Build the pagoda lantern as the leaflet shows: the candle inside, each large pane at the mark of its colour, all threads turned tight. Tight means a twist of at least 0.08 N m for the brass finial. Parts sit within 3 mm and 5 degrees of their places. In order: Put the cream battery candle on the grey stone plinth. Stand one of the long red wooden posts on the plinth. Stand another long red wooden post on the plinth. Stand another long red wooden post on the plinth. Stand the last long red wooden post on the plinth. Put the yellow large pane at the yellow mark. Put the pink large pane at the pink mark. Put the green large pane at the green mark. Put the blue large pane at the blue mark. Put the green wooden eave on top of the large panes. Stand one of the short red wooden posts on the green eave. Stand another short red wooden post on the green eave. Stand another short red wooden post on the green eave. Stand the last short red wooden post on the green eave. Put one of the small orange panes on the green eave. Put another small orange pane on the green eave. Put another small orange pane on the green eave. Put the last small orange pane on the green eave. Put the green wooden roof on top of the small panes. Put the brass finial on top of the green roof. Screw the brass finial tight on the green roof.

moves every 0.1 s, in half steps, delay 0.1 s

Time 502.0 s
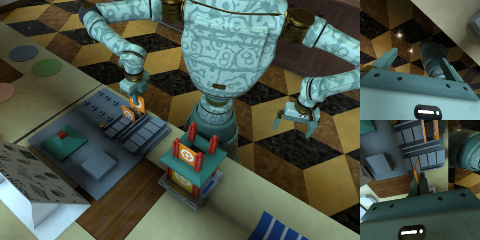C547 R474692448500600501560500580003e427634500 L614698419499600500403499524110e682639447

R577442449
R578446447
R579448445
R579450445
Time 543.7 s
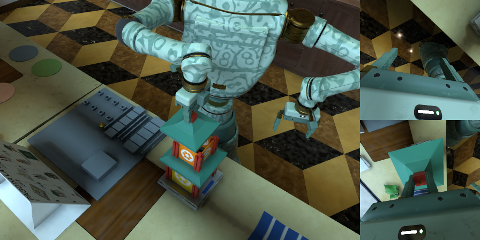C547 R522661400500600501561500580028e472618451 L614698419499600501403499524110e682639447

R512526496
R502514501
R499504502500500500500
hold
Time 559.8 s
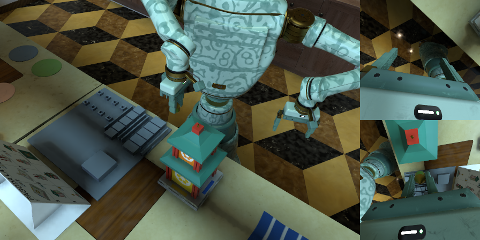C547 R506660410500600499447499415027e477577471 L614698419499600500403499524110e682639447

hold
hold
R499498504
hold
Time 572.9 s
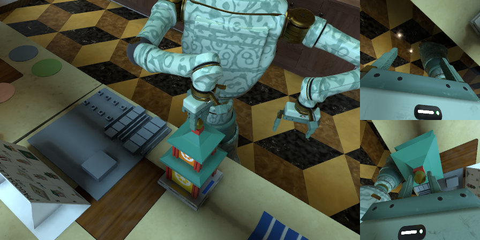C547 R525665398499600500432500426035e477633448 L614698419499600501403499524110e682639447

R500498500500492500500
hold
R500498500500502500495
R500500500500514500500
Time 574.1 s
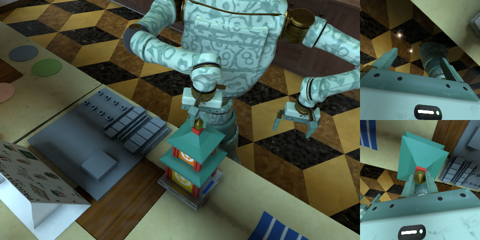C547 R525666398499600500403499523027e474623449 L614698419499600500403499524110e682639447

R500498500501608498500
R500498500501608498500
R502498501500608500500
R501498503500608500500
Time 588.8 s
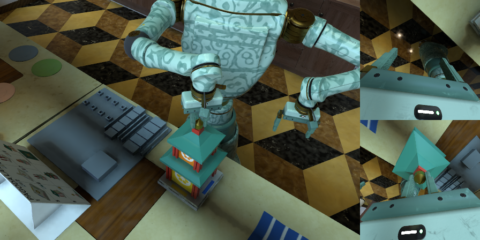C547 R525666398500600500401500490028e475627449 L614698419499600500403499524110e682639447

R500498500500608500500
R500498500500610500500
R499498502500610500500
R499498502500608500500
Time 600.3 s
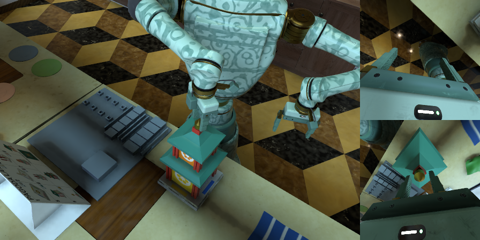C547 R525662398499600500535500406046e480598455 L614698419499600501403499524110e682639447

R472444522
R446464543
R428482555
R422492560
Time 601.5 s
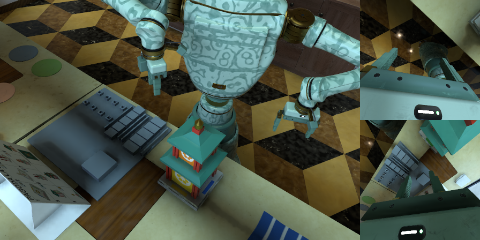C547 R487653427500600500535500406046e444592486 L614698419499600501403499524110e682639447

R486502513
R494500505500500500500
hold
hold
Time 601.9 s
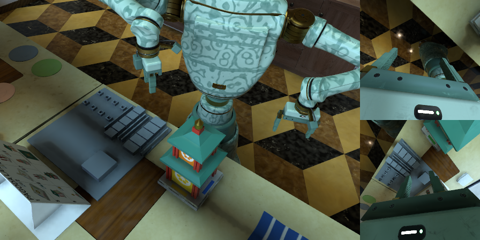C547 R485654428499600500535500406046e442593488 L614698419499600501403499524110e682639447

hold
hold
hold
hold
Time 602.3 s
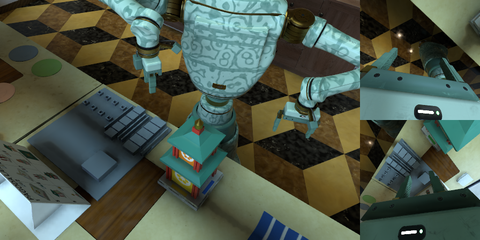C547 R485654428499600500535500406046e442593487 L614698419499600501403499524110e682639447

hold
hold
hold
hold
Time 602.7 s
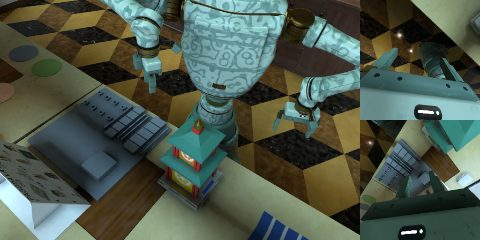C547 R485654428499600500535500406046e442593487 L614698419499600501403499524110e682639447

done
